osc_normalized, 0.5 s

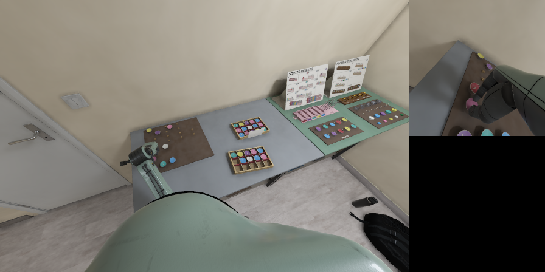R 600 132 889, 2 0 -100, 98 -18 2, 3, tips 19 40 149, 21 73 151, 8 53 82, -13 48 73. Base. Head -20 52. Camera 100 -26 1635, 58 -21 -79, -34 -94 0

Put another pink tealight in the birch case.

[0.001, 0.000, 0.050, 0.000, 0.000, 0.000, 1.00, 0.000, 0.000, 0.000, 0.000, 0.000, 0.000, 0.001, 0.001, -0.023, 0.000, 0.012, -0.030, 0.000, 0.000, 0.000, 0.000, 0.000]
